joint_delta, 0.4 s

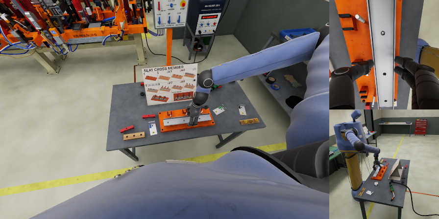R joints 90 50 -125 130 -59 -20 -12, 493 -251 73, 0 6 -100, -100 9 1, 53, tips 0 -38 176, 15 36 178, -15 39 178. Torso joints 862. Base. Head -8 58. Camera 125 -17 843, 52 -7 -85, -14 -99 0

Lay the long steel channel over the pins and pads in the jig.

R490499500494506494493485t500521494i500484496m500484496
